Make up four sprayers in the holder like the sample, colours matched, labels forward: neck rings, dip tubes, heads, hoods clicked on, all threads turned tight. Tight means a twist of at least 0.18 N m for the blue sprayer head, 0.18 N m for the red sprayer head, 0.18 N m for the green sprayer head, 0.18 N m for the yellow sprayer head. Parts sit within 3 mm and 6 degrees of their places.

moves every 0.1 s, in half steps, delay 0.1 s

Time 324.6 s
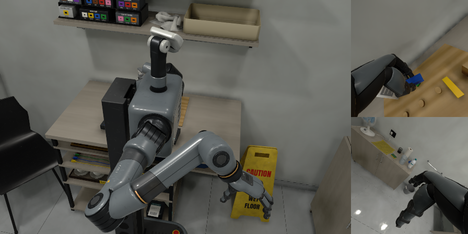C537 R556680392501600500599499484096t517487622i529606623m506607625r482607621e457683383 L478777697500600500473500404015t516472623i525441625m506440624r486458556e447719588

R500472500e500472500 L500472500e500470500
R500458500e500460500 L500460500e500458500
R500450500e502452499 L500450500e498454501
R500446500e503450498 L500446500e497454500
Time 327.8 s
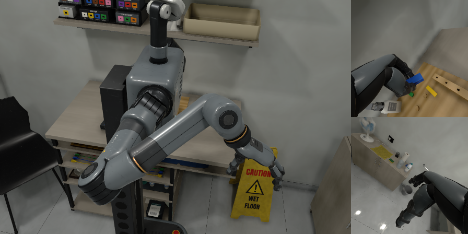C537 R556650392501600500599499484096t517487622i529606623m506607625r482607621e457652383 L495747678500600500445500416015t517472623i525440625m506441624r486457556e445692577

B490500500
B482500500
B474500500
B467500500
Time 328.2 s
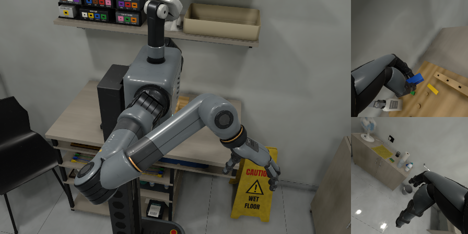C537 R552650392500600500599500484096t517487622i529606623m506607625r482607621e453652384 L491747679499600500445500416015t517472623i525440625m506441624r486457556e441692578

Lt504463484 B461500500
B455500500
B449500500
B444500500
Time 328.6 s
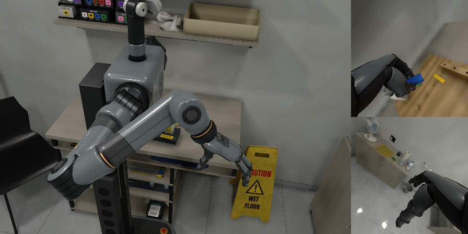C537 R533650395501600500599499484096t517487622i529606623m506607625r482607621e437652386 L473747682500600500445500416015t516472623i525441625m506441624r486457556e425692581

B439500500
B435500500
B432500500
B430500500
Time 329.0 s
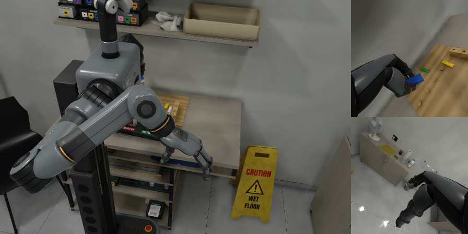C537 R503650400501600500599499484096t517487622i529606623m506607625r482607621e405652392 L443747687500600500445500416015t516472623i525441625m506441624r486457556e392692586

B428500499
B427500499
B427500500
B428500500
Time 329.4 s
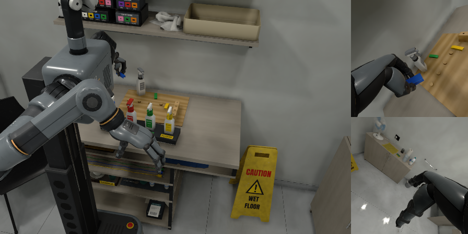C537 R476650405501600500599499484096t517487622i529606623m506607625r482607621e381652396 L416747691500600500445500416015t516472623i525441625m506441624r486457556e369692590

B429500500
B431500500
B435500500
B438500500
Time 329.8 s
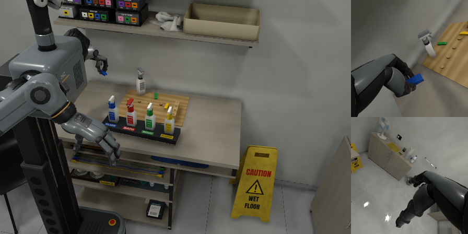C537 R446650410501600500599499484096t517487622i529606623m506607625r482607621e351652401 L386747696500600500445500416015t516472623i525441625m506441624r486457556e339692595

B443500500
B448500500
B454500500
B459500500
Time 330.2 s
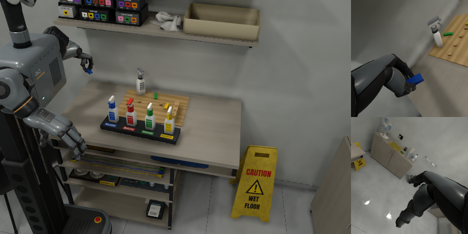C537 R422650414501600500599499484096t517487622i529606623m506607625r482607621e327652405 L362747700500600500445500416015t516472623i525441625m506441624r486457556e314692599

B466500500
B473500500
B480500500
B488500500
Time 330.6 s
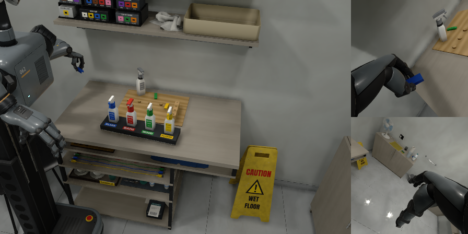C537 R408650416501600500599499484096t517487622i529606623m506607625r482607621e312652407 L348747703500600500445500416015t516472623i525441625m506441624r486457556e300692602

B495500500
hold
hold
hold
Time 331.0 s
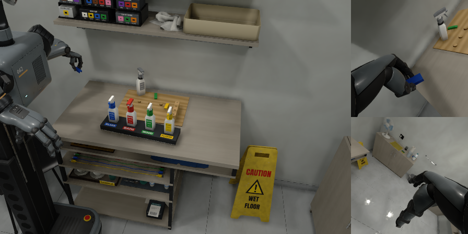C537 R407650416501600500599499484096t517487622i529606623m506607625r482607621e308652408 L347747703500600500445500416015t516472623i525441625m506441624r486457556e296692602

hold
hold
hold
hold
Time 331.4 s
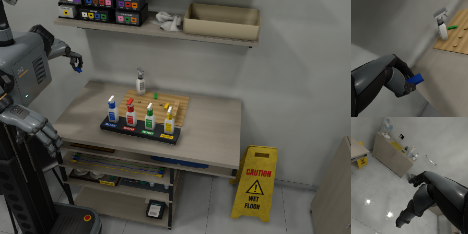C537 R406650416501600500599499484096t517487622i529606623m506607625r482607621e308652408 L347747703500600500445500416015t516472623i525441625m506441624r486457556e296692602

hold
L523502484497508500500
L543502467494518499500
L560504450493528500500
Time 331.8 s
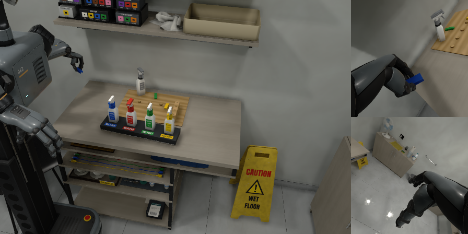C537 R407650416501600500599499484096t517487622i529606623m506607625r482607621e308652408 L351747699500600498440498420015t516472623i525441625m506441624r486457556e296692602

L574504439491532501500
L583502433491536501500
L584498432490536503500
L580496430490536503500
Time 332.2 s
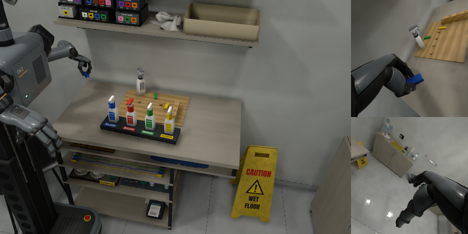C537 R407650416501600500599499484096t517487622i529606623m506607625r482607621e308652408 L365747687498600493424494436015t516472623i525441625m506441624r486457556e296691604

L579494428490536503500
L577490430490536503500e515506524
L576488428490534503500e530526515
L576490424491534504500e534528517
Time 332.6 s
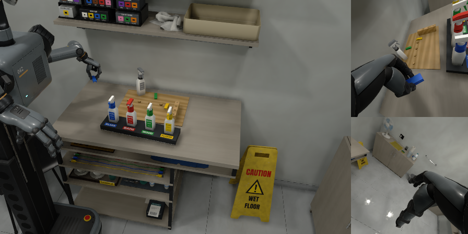C537 R407650417501600500599499484096t517487622i529606623m506607625r482607621e308652408 L384746670492599486409487462015t516472623i525441625m506441624r486457556e300693609

L574490422492536506500e530516528
L573494420492536506500
L570498420492536506500
L568504419490536507500
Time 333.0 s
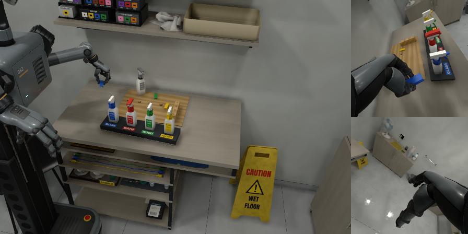C537 R407650416501600500599499484096t517487622i529606623m506607625r482607621e308652408 L400744652483597484403481488015t516472623i525441625m506441624r486457556e307696616

L568506419493534507500
L565512419493534507500
L562514421495532506500
L549514435496526505500
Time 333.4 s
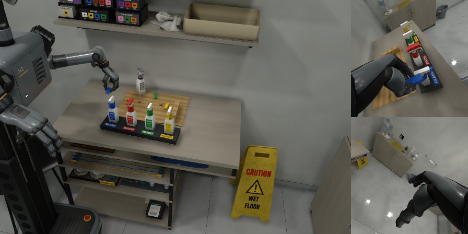C537 R407650417501600500599499484096t517487622i529606623m506607625r482607621e308652408 L411746637475595484404476511015t516472623i525441625m506441624r486457556e314698622

L533510454496520505500
L515506477
hold
L500500500
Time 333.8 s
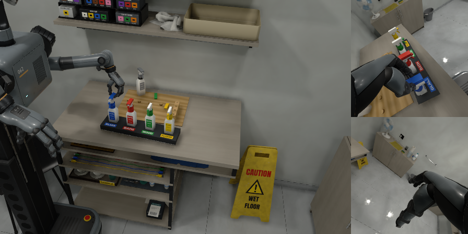C537 R407650416501600500599499484096t517487622i529606623m506607625r482607621e308652408 L418748629470594486406473523015t516472623i525441625m506441624r486457556e323700626

hold
L500500500
L497504500500502497500
L493506500500504497500
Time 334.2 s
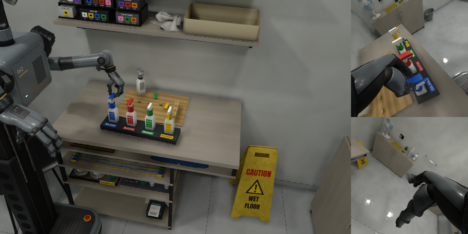C537 R407650416501600500599499484096t517487622i529606623m506607625r482607621e308652408 L417748629470594486406474523015t516472623i525441625m506441624r486457556e323700626

L493508500500504497500
L493506500
L491504501500500497500
L492502503498500494500
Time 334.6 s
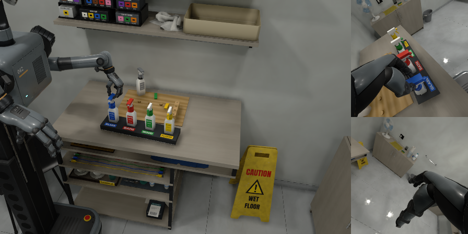C537 R407650416501600500599499484096t517487622i529606623m506607625r482607621e308652408 L416750629472595487406476525015t516472623i525441625m506441624r486457556e320700625

L491502501496500484500
L489502498493500473500
L490502497492500469500
L492504499495500472500
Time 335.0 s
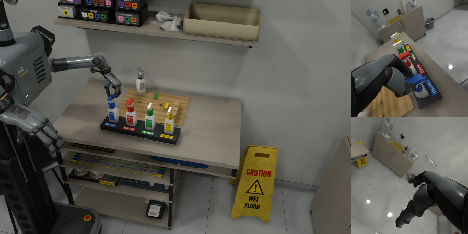C537 R407650416501600500599499484096t517487622i529606623m506607625r482607621e308652408 L415750628489598482403493525015t516472623i525441625m506441624r486457556e313699618

L496506498496500484500
L500508497
hold
L501504502500500500500
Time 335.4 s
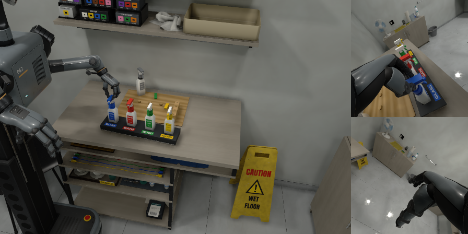C537 R407650416501600500599499484096t517487622i529606623m506607625r482607621e308652408 L414751628496598481403501525014t516472623i525441625m506441624r486457556e311699615

hold
hold
L500500500
hold
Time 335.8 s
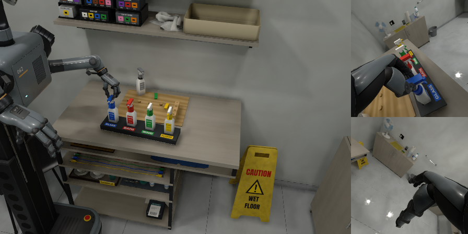C537 R407650416501600500599499484096t517487622i529606623m506607625r482607621e308652408 L414751628496598481403502525014t516472623i525441625m506441624r486457556e311699615

hold
hold
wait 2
L498502501
L498508501
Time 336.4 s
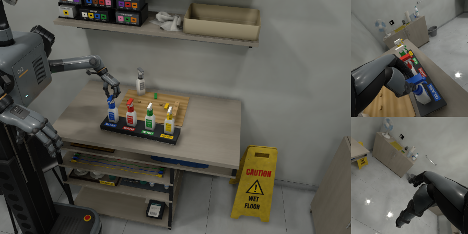C537 R407650416501600500599499484096t517487622i529606623m506607625r482607621e308652408 L414751628496598481403501525014t516472623i525441625m506441624r486457556e311699615

L500512500
L500514500
L500518500
L500522500
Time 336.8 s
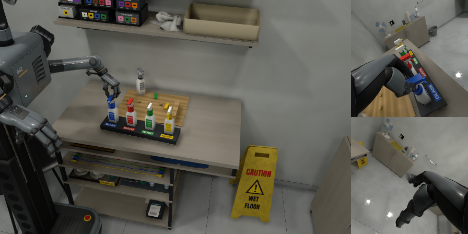C537 R406650416501600500599499484096t517487622i529606623m506607625r482607621e308652408 L414752628497598481403502525014t516472623i525441625m506441623r486457556e311700615

L498524501
hold
hold
L500522500
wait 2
L497510500
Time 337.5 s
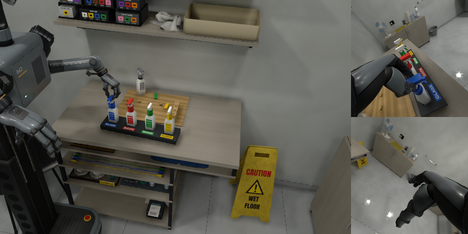C537 R406650416501600500599499484096t517487622i529606623m506607625r482607621e308652408 L414752628497598481403502525014t516472623i525441624m506441623r486457556e311700615

L499500498
L501496502498502501500
L501492504500504500500
L500488503
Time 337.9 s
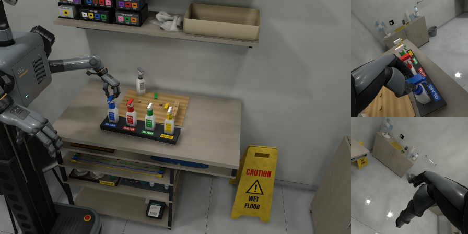C537 R407650417501600500599499484096t517487622i529606623m506607625r482607621e308652408 L415751628496598480404501526014t516472623i525441624m506441623r486457556e311699616

L499490498
L499494498
hold
hold
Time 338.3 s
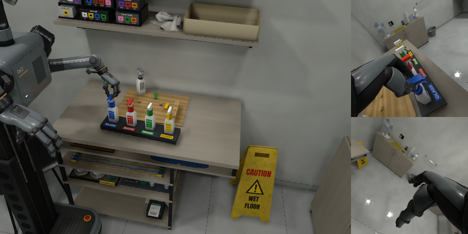C537 R407650416501600500599499484096t517487622i529606623m506607625r482607621e308652408 L414750628496598481404502527014t516472623i525441624m506441623r486457556e311699616

hold
hold
hold
L499504498t504471489i499515494m500513494
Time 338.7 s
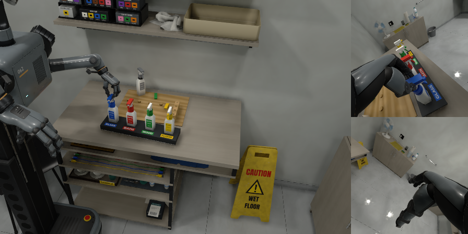C537 R407650417501600500599499484096t517487622i529606623m506607625r482607621e308652408 L414750629496598481404501527014t516472623i525441624m506441623r486457556e311699616

L499510498t501490497i500505498m500504498
L500508500t500501500i500499500m500499500
L501500502t500501500i500499500m500499500
L500478500t500501500i500498500m500498500
